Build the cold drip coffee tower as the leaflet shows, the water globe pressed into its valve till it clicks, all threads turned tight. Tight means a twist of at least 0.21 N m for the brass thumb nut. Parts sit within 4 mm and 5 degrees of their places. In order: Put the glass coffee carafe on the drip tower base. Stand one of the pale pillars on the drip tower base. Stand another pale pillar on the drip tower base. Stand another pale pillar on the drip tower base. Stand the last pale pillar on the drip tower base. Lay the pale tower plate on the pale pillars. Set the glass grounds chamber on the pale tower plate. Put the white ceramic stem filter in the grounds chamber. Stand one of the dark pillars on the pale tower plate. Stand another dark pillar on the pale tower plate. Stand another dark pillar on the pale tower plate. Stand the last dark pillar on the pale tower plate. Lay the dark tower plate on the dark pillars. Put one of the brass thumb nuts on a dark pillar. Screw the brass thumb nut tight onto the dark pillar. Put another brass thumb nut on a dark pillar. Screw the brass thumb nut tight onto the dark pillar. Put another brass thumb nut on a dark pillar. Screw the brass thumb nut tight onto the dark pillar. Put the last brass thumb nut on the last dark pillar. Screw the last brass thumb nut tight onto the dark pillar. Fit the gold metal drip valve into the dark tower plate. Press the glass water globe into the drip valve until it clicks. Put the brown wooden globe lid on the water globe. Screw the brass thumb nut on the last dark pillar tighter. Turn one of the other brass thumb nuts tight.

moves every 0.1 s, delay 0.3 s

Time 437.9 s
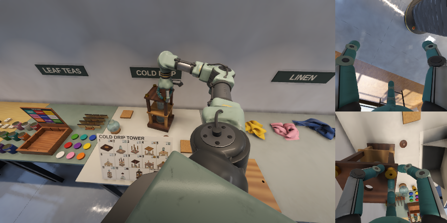C543 R499612394500600500436500423035t500474647i522513647m478513646e560559357 L412583122500600500555500583142t500582647i571459647m429459647e382526184 E443543

R500498498500421500500
R501498499500421500500
R501498499500421500500t500505500i496498500m503498500
R501499499500421500500t500506500m504498500
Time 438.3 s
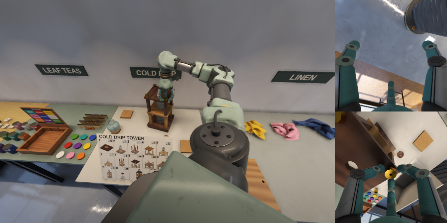C543 R499612393500600499519499402035t500474647i522513647m478513646e560559358 L412583122500600500555500583142t500582647i571459647m429459647e382526184 E443543

R500499499500425500500t500506500i496497500m504498500
R500499498500446500500t500506500i496497500m504498500
R501498498500470500500t500501499i495497500m504498500
Rt500500499i499500500m504498500
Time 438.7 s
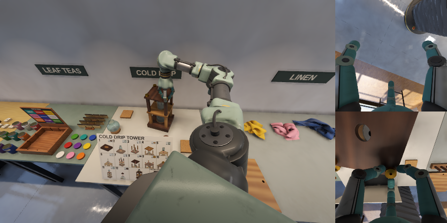C543 R499611394501600500588499452029t500478647i519511647m480512646e559560358 L412583122500600500555500583142t500582647i571459647m429459647e382526184 E443543

R502498499500501500500t500505498i496497498m503498499
R501499499500525500500t500509497i492495495m507497496
R501499499500549500500t500512496i487492493m510495494
R501499499500567500500
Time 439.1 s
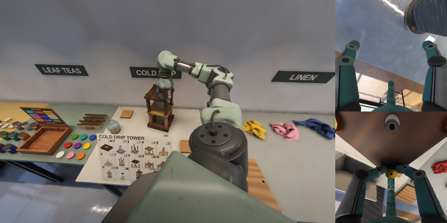C543 R499611393501600500600499497024t500479647i517510648m483509647e559561358 L412583122500600500555500583142t500582647i571459647m429459647e382526183 E443543

R501498499500576500500
R501498499500579500500
R501498498500579500500t500509496
R501498498500579500500
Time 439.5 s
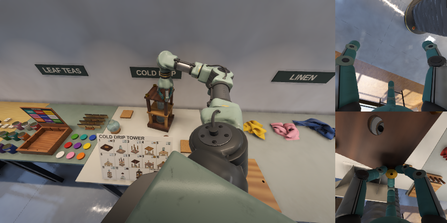C543 R499612394501600499590499457022t500482647i517510647m484509646e559561358 L412583122500600500555500583142t500582647i571459647m429459647e382526184 E443543

R501498498500579500500
R501498498500580500500
R501498498500580500500
R501498498500580500500
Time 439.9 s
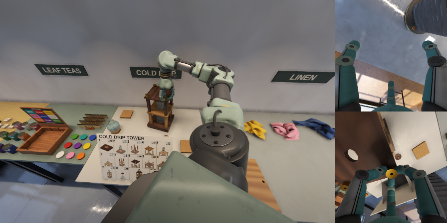C543 R499612393500600499525499403022t500482647i517510647m484509646e560560357 L412583122500600500555500583142t500582647i571459647m429459647e382526183 E443543

R500498498500579500500
R500498498500579500500
R500498498500579500500
R500498498500580500500
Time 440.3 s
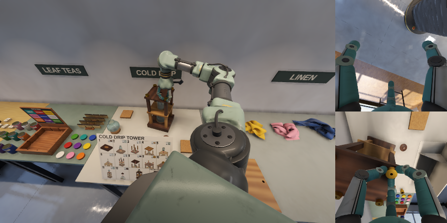C543 R499612393499600500441499420022t500482647i517510647m484509646e560559357 L412583122500600500555500583142t500582647i571459647m429459647e382526183 E443543

R500498498500580500500
R501498498500580500500
R501498498500579500500m510496495e498495501 Le500501502
R501498498500579500500
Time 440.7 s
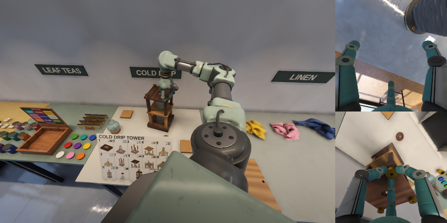C543 R499612393499600500400499495022t500482647i517510647m484509646e560559357 L412583122500600500555500583142t500582647i571459647m429459647e382526183 E443543

R501498499500580500500
R500498499500580500500
R500498499500580500500
R500498499500579500500
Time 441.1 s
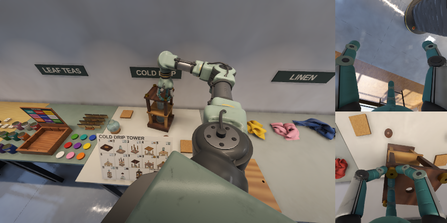C543 R499612393500600500433500574022t500482647i517510647m484510646e560557357 L412583122500600500555500583142t500582647i571459647m429459647e382526183 E443543

R500498499501579500500
R501498499501580500500
R501498499500576500500
R501498499500555500500
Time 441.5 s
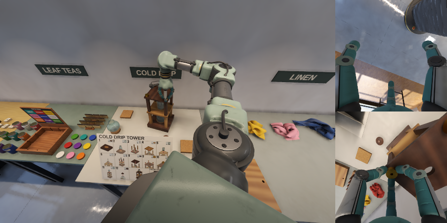C543 R499612394500600500515500599022t500482647i517510647m484510646e560557358 L412583122500600500555500583142t500582647i571459647m429459647e382526184 E443543

R501498499500531500500
hold
hold
hold
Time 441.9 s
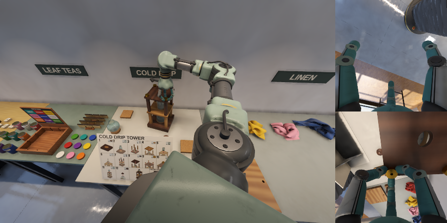C543 R499612394500600500583500556022t500482647i517510647m484510646e560556358 L412583122500600500555500583142t500582647i571459647m429459647e382526184 E443543

hold
R501498499500499500500t500504498i493496497m505498498
R501498499500498500500t500501500i499500500m501500500
R501498499500498500500t500499500i501501500m499501500
R501498498500494500500t500497500i502501500m498501500
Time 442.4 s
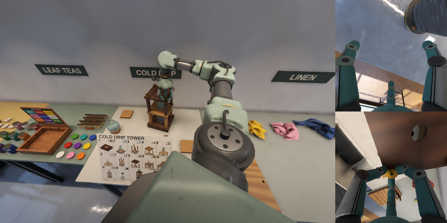C543 R499612394500600500588500547022t500482647i517510647m484510646e560556357 L412583122500600500555500583142t500582647i571459647m429459647e382526184 E443543

R501499498500475500500t500496500i503502500m497502500
R501499499500453500500t500495500i504502500m495503500
R501499499500435500500m496502500
R500498499500427500500i502501499
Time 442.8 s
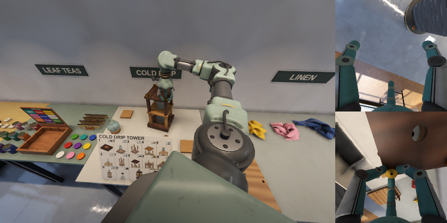C543 R499612394500600500587500550026t500480647i519511647m483511646e560556358 L412583122500600500555500583142t500582647i571459647m429459647e382526184 E443543

R500498498500425500500
R500498498500424500500
R500499498500424500500
R501499499500424500500
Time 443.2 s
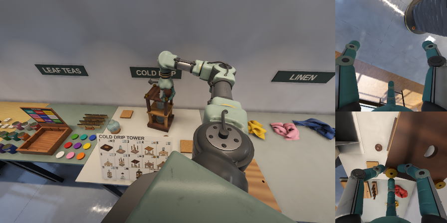C543 R499612394500600500543500590035t500475647i522513647m479513646e560557357 L412583122500600500555500583142t500582647i571459647m429459647e382526184 E443543

R501499499500424500500e500500501
R501498499500423500500
R501498499500423500500
R500498499500423500500
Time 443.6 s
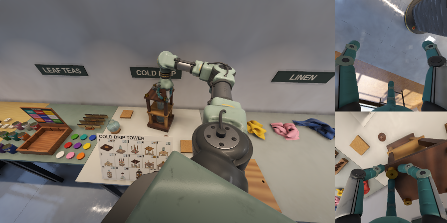C543 R499612393500600500461500592035t500475647i523513646m478513646e560558357 L412583122500600500555500583142t500582647i571459647m429459647e382526184 E443543

R500499499500424500500
R500498499500424500500
R501499499500424500500
R501498499500424500500
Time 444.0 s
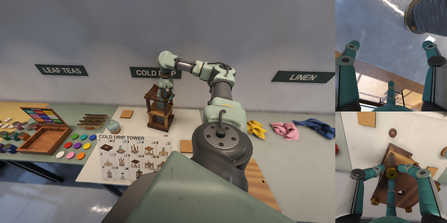C543 R499612394500600500405500531035t500475647i523513646m478513646e560558357 L412583122500600500555500583142t500582647i571459647m429459647e382526184 E443543

R501498498500423500500
R500499498500423500500
R500499498500423500500
R500499499500424500500t500505499i497498500m503498500
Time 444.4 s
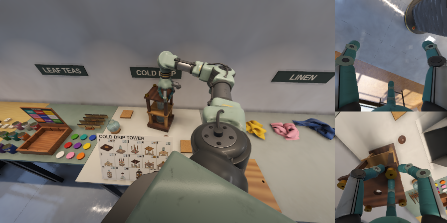C543 R499612394500600500414500449035t500475647i523513646m478513646e560559357 L412583122500600500555500583142t500582647i571459647m429459647e382526184 E443543

R501498499500424500500t500506499i496498500e498501501
R501498499500428500500m503498500
R501498499500448500500t500505500i496498500m503498500
Rt500499500i496498500m503498500
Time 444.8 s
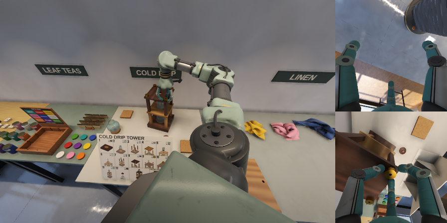C543 R499612394500600500482500402034t500475647i522513646m479513646e560560358 L412583122500600500555500583142t500582647i571459647m429459647e382526184 E443543

Ri496498500m499500500
R500499497500494500500i496498500
R500498498500481500500i496498500m499501500
R500497498500463500500t500503499i498499499m504498499
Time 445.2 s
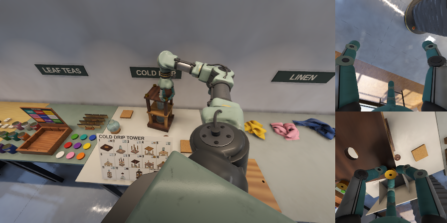C543 R499612394500600500544499410026t500480647i518510646m481511647e560560357 L412583122500600500555500583142t500582647i571459647m429459647e382526183 E443543

R500497498500448500500t500507498i494496497m508496497
R500498498500444500500
R500498499500457500500t500507497i494494496m507496497
R500499499500476501500t500508497i492493495m508495497
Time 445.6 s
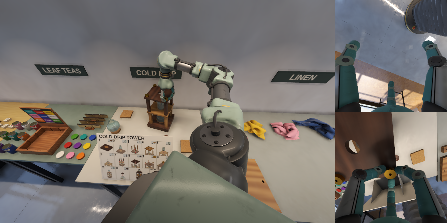C543 R499612394501600499560499420025t500478647i515509647m481511646e559560358 L412583122500600500555500583142t500582647i571459647m429459647e382526184 E443543

R501499498500495501500t500509496i491491494m509494496
R501500498500507500500
R501501498500512500500
R500502499500513500500
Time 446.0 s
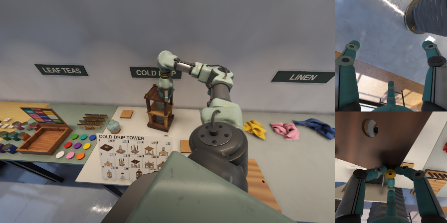C543 R499612393501600500591499459022t500480646i514510646m483510646e559561358 L412583122500600500555500583142t500582647i571459647m429459647e382526184 E443543

R500502499500516500500t500510496i489491494m509493495
R500502499500523500500t500512495i488490492m511492494
R500502499500540500500t500513494i486489491m512491493
R501501499500557500500
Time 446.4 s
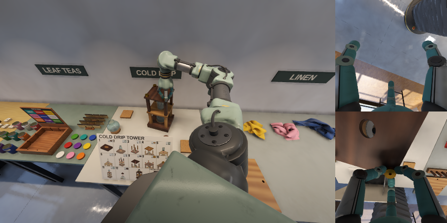C543 R499612394500600500587500451021t500479646i515508646m484510646e559561358 L412583122500600500555500583142t500582647i571459647m429459647e382526184 E443543

R501501499500569500500
R501501499500574500500t500512495m511491494
R501501499500576500500
R501501500499577500500
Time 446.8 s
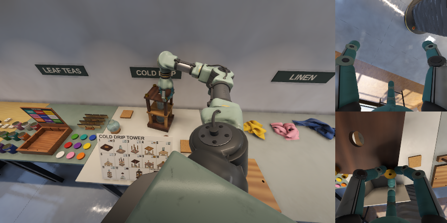C543 R499612394500600500564500423021t500480646i514508646m485510645e559560358 L412583122500600500555500583142t500582647i571459647m429459647e382526184 E443543

R501501500499577500500
R501501500499578500500
R502501500500578499500
R502501499500578499500
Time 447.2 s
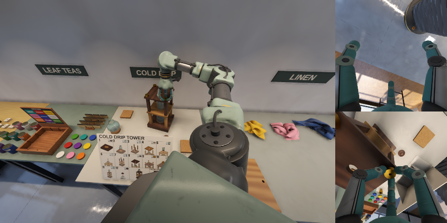C543 R499612394499600500486500401021t500480646i514508646m485510645e560560358 L412583122500600500555500583142t500582647i571459647m429459647e382526184 E443543

R502501499500577499500i487489492m511490494e499496501
R502501499500577500500
R502501499500577500500
R503502499500577500500
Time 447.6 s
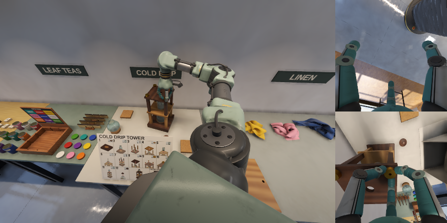C543 R499612394499600500416500445021t500480646i514508646m485510645e560559358 L412583122500600500555500583142t500582647i571459647m429459647e382526184 E443543

R502501499500577500500
R502501499500577500500
R502501499500578500500
R502501499500574500500
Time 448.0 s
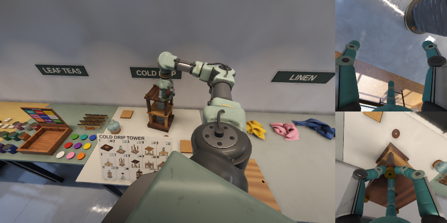C543 R499612394500600501404499527021t500480646i514508646m484509645e560558358 L412584122500600500555500583142t500582647i571459647m429459647e382526184 E443543

R502501498500554500500i488488492m510489494
R502501498500531500500
hold
Ri485490491m508488494
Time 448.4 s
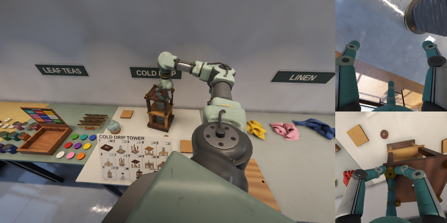C543 R499612394500600501456499590021t500480646i515508646m485510645e560558358 L412584122500600500555500583142t500582647i571459647m429459647e382526184 E443543

hold
hold
R501501498500525500500t501513494i484491491m507487494
R501501498500546500500
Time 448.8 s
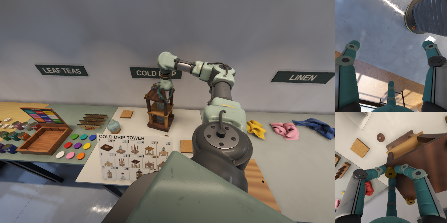C543 R499612394500600501481499598021t500480646i517506646m486510645e560558358 L412584122500600500555500583142t500582647i571459647m429459647e382526184 E443543

R501501498500545500500
Rt501513494i484492491m506486494
R501501499500513500500t501512495m508490495
hold
